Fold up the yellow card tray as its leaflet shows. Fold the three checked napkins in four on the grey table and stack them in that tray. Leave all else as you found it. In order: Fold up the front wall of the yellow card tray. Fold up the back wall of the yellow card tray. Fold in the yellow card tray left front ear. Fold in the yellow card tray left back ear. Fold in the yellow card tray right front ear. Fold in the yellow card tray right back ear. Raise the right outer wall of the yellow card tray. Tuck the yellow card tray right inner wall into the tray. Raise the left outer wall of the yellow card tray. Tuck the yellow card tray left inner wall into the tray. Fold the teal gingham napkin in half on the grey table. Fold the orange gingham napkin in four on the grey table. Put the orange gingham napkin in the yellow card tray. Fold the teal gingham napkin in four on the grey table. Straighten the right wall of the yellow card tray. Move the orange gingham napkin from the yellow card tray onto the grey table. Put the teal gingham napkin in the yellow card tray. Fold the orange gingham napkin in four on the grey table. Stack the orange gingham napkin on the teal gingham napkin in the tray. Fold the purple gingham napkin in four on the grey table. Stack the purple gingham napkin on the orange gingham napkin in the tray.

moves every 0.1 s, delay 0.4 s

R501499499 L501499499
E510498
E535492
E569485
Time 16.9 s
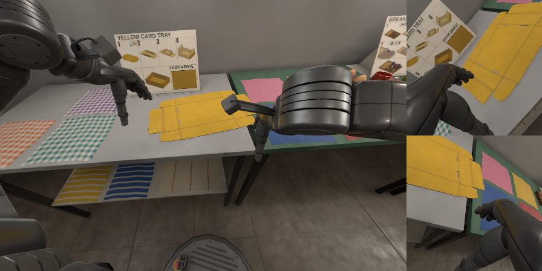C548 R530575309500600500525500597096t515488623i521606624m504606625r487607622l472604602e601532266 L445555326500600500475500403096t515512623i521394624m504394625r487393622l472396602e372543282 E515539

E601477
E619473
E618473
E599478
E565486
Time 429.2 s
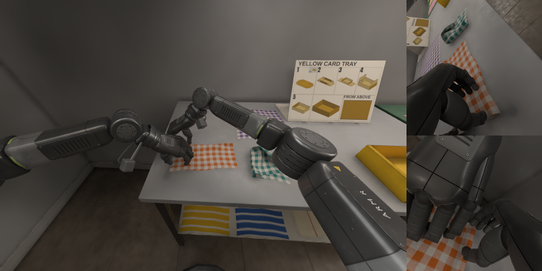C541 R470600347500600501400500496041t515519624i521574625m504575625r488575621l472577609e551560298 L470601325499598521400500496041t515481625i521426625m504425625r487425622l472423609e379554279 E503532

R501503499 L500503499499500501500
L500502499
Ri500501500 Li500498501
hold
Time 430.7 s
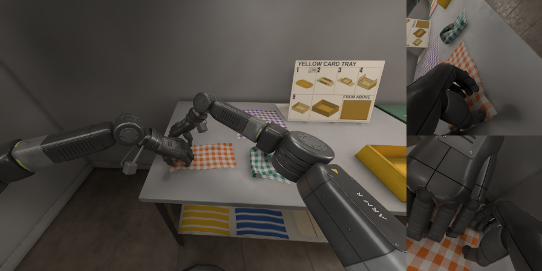C541 R470604347500600500400500496036t515521624i521572625m504572625r488571621l472573609e550562299 L471604326502598521400502497034t515477625i521429626m504428625r487429622l472428609e379556280 E503532

Rt500504500i500496500m500496500r500495500l500495500 Lt501494500i500506500m500505500r500505500l500505500
Rt500505500i500496500m500496501r500495500l500495500 L500502499t500495500i501506500m500506500r500505500l500505500
Rt500505500i500496500m500496501r500495500l500495500 Lt500494500i501507500m500506500r500505500l500505500
Rt500505500i500496500m500496500r500495500l500495500 Lt500494500i500507500m500506500r500505500l500505500
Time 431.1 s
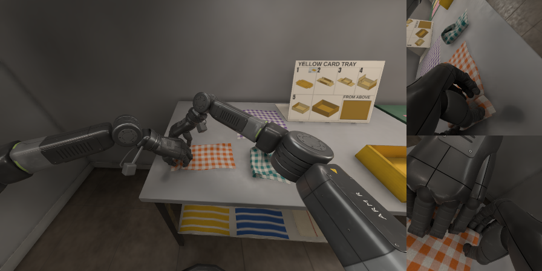C541 R470604347500600500400500496027t515525624i521567625m504567625r488565622l472566609e550562299 L471604326503598522400504496022t515472625i521436626m504434626r487435622l472434609e378556279 E503532

Rt500505500i500496500m500495500r500495500l500495500 L499503499t500494500i500507500m500506500r500505500l500505500
Rt500505500i500496500m500496500r500495500l500495500 Lt500493499i500507499m500506499r500505500l500505500
Rt500506500i500495500m500496500r500495500l500495500 Lt500492499i500502499m500506499r500505500l500505500
Rt500507499i500495500m500496500r500495500l501495500 Lt501491499m500506499r500505500l500505500
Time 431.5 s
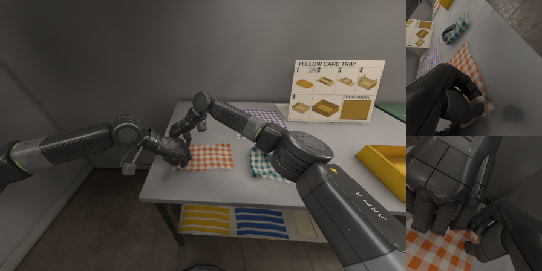C541 R470604347500600500400500496017t515530624i521562625m504561625r488559622l472560609e550562299 L471603326504598522400504496009t515466625i521443626m504442626r487442622l472441609e378556279 E503532

Rt500507499i500495500m500496500r500495500l501495500 Lt501496499r500506500l501505500
Rt500508499i500494500m500495500r500495500 Lt501495498i500502499
Ri500494499m500495500 Lt503481494i499510497m500505497
R502503499t500507500i500493499m500495500l500499500 Lt505467486i499517493m500508495
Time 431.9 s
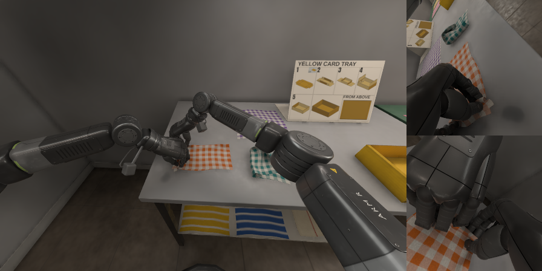C541 R470604347500600500400500496009t515533625i521558626m504556625r488552622l472554609e550562299 L471603326504598522400504496001t514463626i521447626m504447626r487448622l472447609e378556279 E503532

Rt500502499i500497499m500495500 Lt506458478i498522490m501511493
Rt500511497i499493498m500497499 L500503498m501513493
Rt502526490i499486494m500493496
Rt504539481i498479490m501490494
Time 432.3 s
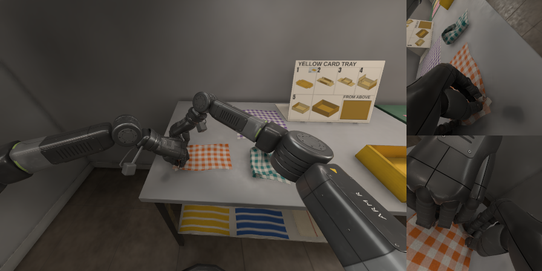C541 R470604347500600500400500496002t515536625i521555626m504552626r488547622l473550609e550562299 L471603326503598522400504497000t514462625i521447626m504447626r487452622l473451609e378556279 E503532

Rt505543478i498476489m501488494
Ri497477489
hold
hold
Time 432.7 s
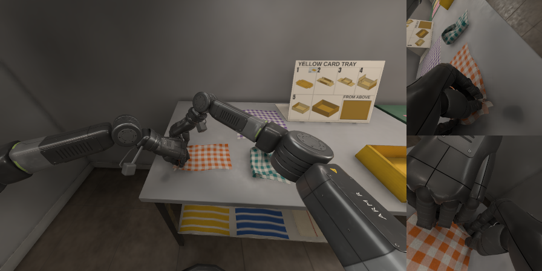C541 R470604347500600500400500496001t515536626i521553626m504551626r488547622l473549609e550562299 L471603326503598522400504496000t513461625i522448626m503447626r487453622l473451609e378556279 E503532

R502499499 L501498499499500501500
R502494498 L501493498499500502500
R502486499 L502486498499500503500i497522489
R502478498500501500500 L502479497499500504500
R502473498 L502474497500501503500
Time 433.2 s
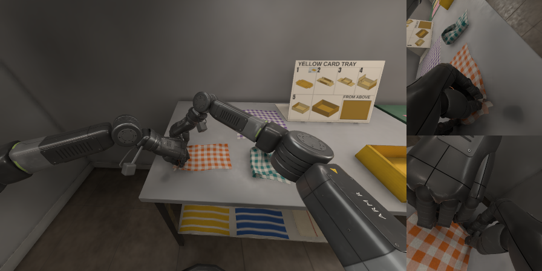C541 R470604348500600500400500496000t516538625i522554627m507552626r488547622l473549609e550562299 L471603325503598522400504497000t512461625i522448626m503447626r487453622l473451609e378556279 E503532

R503473498 L503473497
R504473498 L503473498
R504474498500501500500 L503474498
R504473498 L503473499e503487502
